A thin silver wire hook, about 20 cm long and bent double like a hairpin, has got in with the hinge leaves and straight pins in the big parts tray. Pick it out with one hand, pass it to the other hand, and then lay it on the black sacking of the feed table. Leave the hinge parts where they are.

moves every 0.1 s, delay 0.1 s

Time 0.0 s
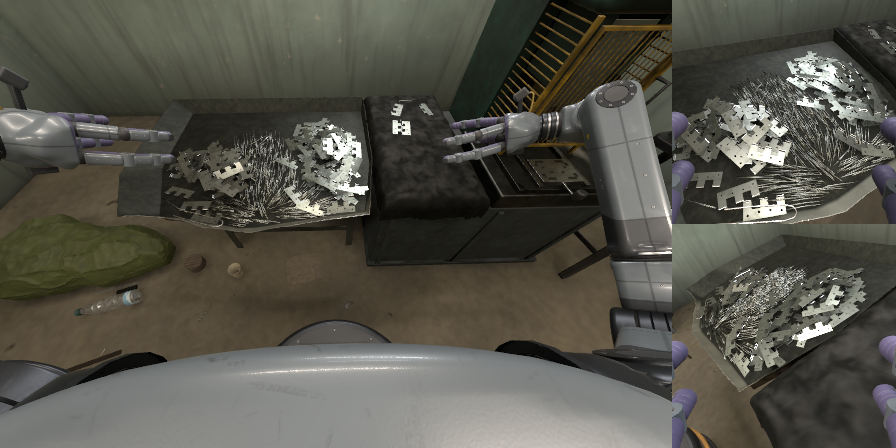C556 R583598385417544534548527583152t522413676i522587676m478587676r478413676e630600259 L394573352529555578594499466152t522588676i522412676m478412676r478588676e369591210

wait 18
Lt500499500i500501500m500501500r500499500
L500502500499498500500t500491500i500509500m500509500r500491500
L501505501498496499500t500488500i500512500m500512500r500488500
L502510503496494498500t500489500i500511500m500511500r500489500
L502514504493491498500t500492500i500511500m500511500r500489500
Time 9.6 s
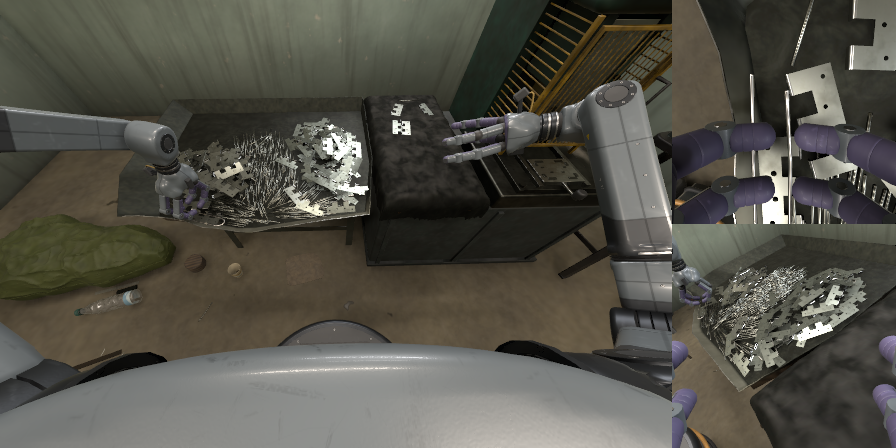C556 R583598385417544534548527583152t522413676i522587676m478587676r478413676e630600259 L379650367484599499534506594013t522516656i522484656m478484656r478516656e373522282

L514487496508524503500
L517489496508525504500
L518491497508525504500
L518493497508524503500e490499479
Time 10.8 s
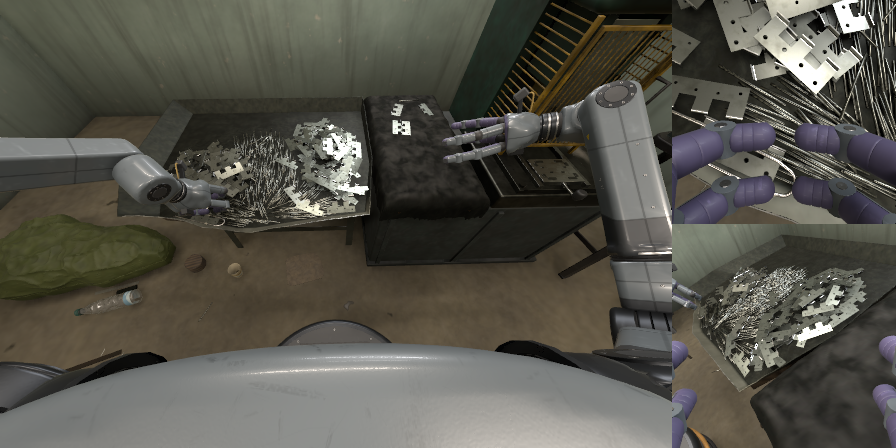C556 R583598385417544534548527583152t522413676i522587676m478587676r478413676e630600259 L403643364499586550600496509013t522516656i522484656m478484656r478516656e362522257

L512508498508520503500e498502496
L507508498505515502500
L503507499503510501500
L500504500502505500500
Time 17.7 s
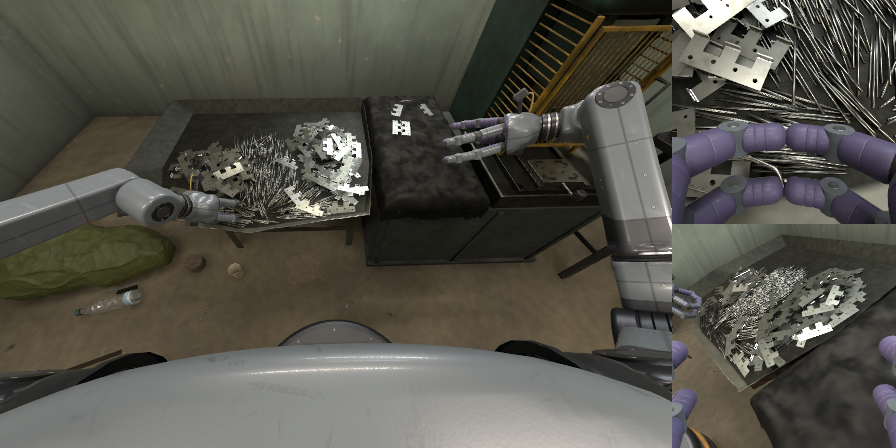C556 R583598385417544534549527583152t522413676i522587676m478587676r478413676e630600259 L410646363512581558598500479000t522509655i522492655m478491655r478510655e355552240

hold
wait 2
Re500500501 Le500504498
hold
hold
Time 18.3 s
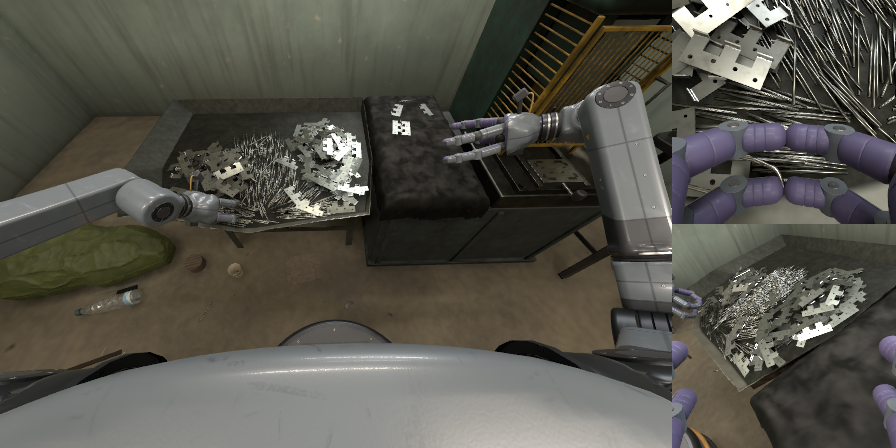C556 R583598386417544534548527583152t522413676i522587676m478587676r478413676e630599259 L410647363512581557598500479000t522509655i522492655m478491655r478510655e355552240

hold
hold
hold
hold
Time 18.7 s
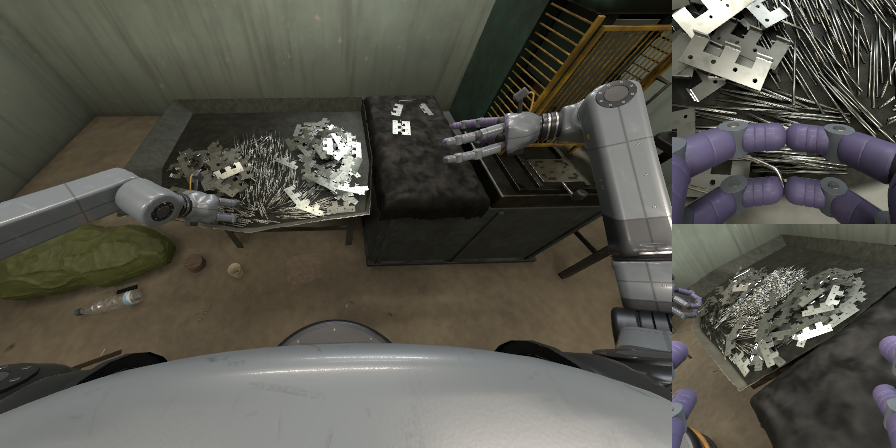C556 R583598386417544534548527583152t522413676i522587676m478587676r478413676e630599259 L410646363512581558598500479000t522509655i522492655m478491655r478510655e355552240

hold
hold
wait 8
Le500501500
hold
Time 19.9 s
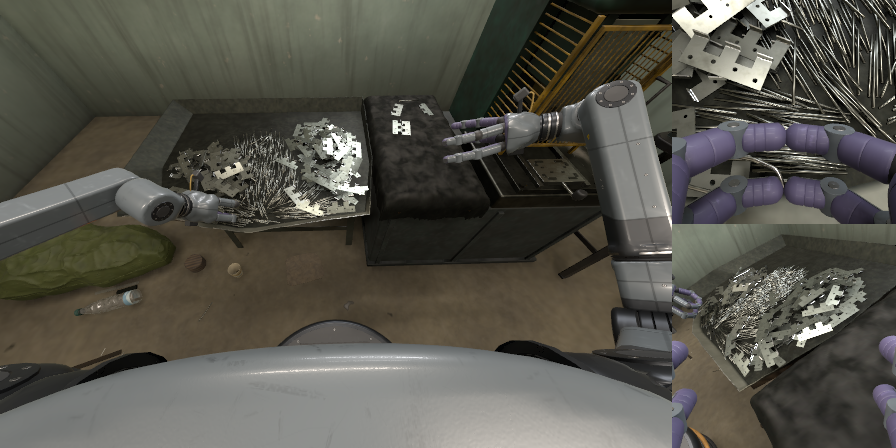C556 R583598386417544534548527583152t522413676i522587676m478587676r478413676e630600259 L410646363512581558598500479000t522509655i522492655m478491655r478510655e355552240

hold
L503499499
L506500498
L511500497500499500500
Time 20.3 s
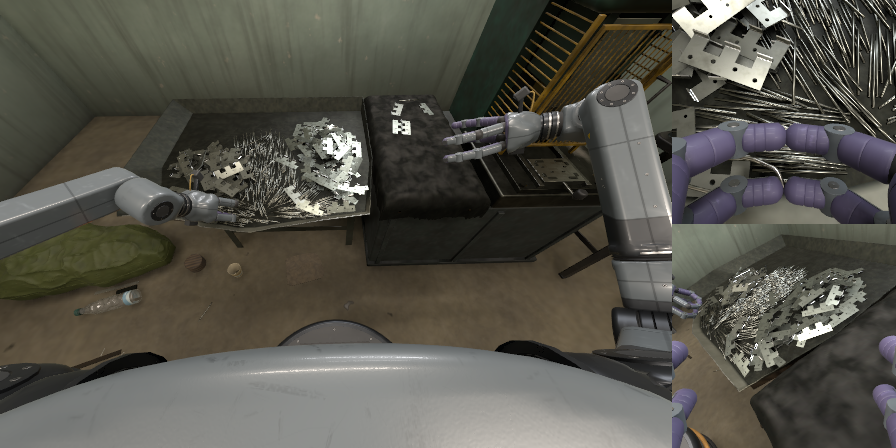C556 R583597385417544534549527583152t522413676i522587676m478587676r478413676e630599259 L411646363512581558598500479000t522509655i522492655m478491655r478510655e355552240

L516500496500498500500
L520499496500498500500e500507506
L523500495500497500500e501508509
L525500496500496500500m500502499e501509512
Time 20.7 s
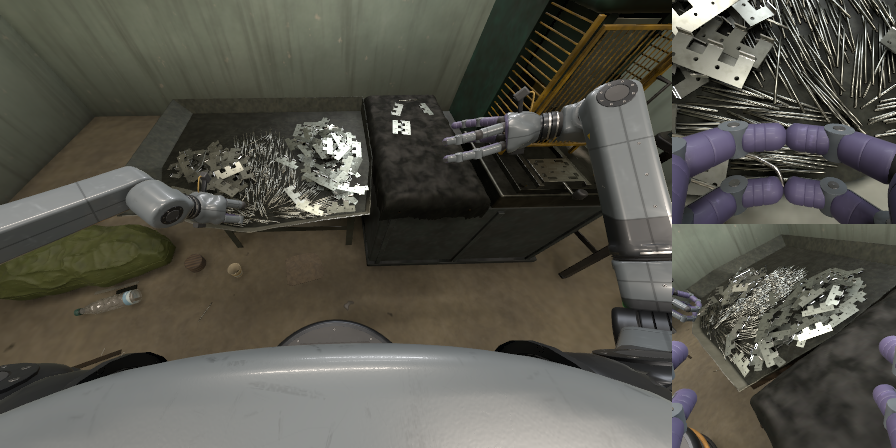C556 R583597385417544534549527583152t522413676i522587676m478587676r478413676e630599259 L417646362511581558598500481000t522509655i522492655m478491655r478510655e355555241

L527500497500496500500e502509516
L526499499500495500500e503507521
L527500501500494500500e504500529
L530499504500491500500e507493541
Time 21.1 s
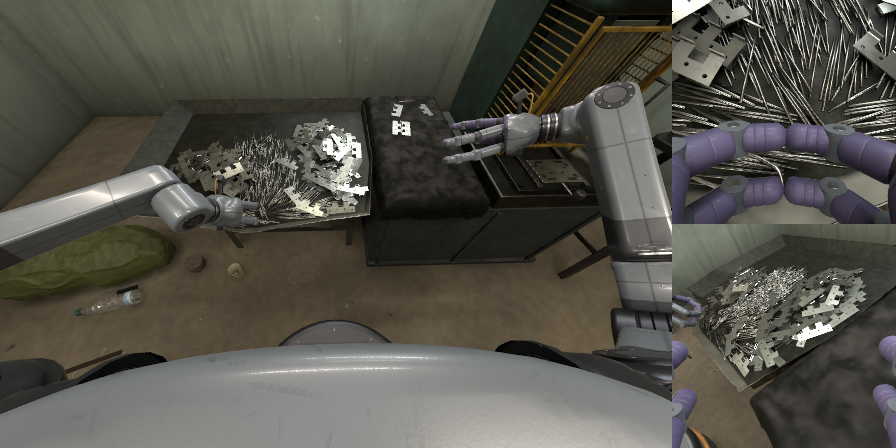C556 R583598385417544534549527583152t522413676i522587676m478587676r478413676e630599259 L428647360507581559599500488000t522509655i522492655m478491655r478510655e356558248

L533498508500488500500e511493550
L533499514500485501500
L529499519500483502500
L518499520500485501500
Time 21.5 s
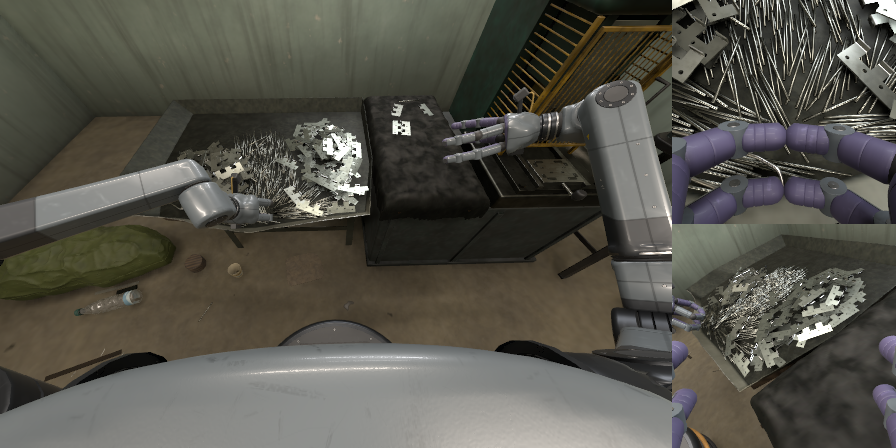C556 R583598386417544534549527583152t522413676i522587676m478587676r478413676e630599259 L439646365498581559600500504000t522509655i522493655m478491655r478510655e361558268

L511501518500486500500
L507501520500486500500
L505501521500486500500
L503500521500486500500
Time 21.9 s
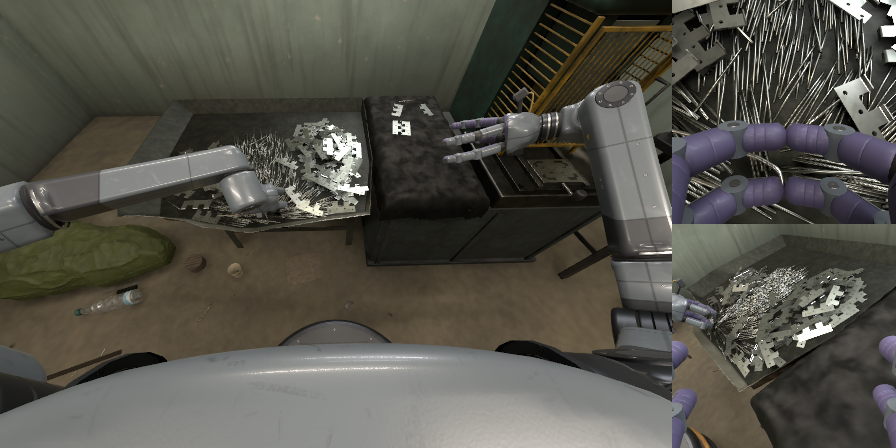C556 R583598385417544534549527583152t522413676i522587676m478587676r478413676e630599259 L443647373485581557597500525000t522509655i522493655m478491655r478510655e369561282

L500501520500485500500
L498501521500485500500
L496502521500486500500
L495503520501486500500
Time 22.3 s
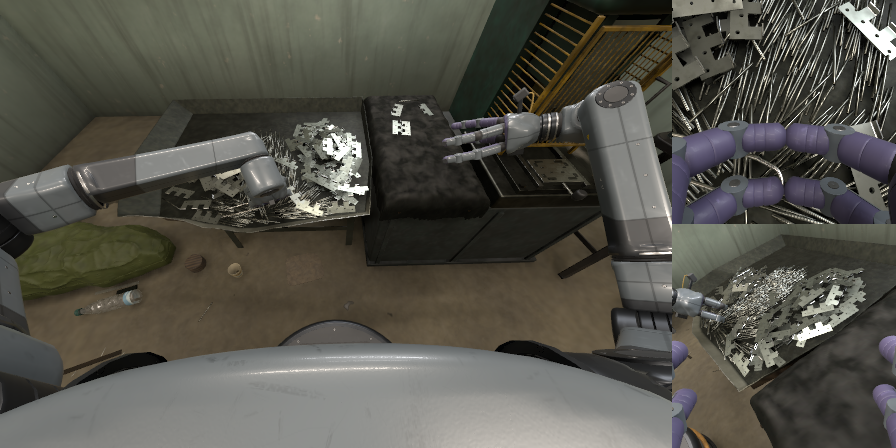C556 R583598385417544534549527583152t522413676i522587676m478587676r478413676e630599259 L442647382473581552589500546000t522509655i522493655m478491655r478510655e376564292

L494504519501486500500
L493506518500487500500
L492508516500488501500
L494509511500491501500
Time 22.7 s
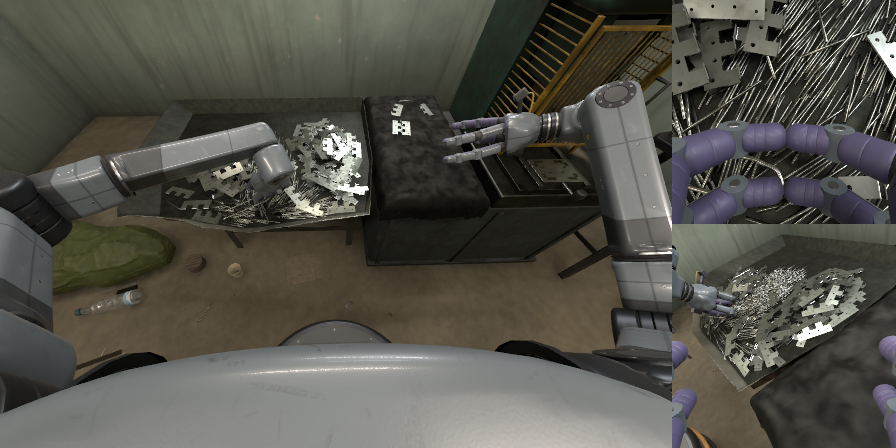C556 R583598385417544534549527583152t522413676i522587676m478587676r478413676e630599259 L439650390463581545577500564000t522509655i522493655m478491655r478510655e384567299

L497509506501495500500
L499506502
L499503501
L500501500
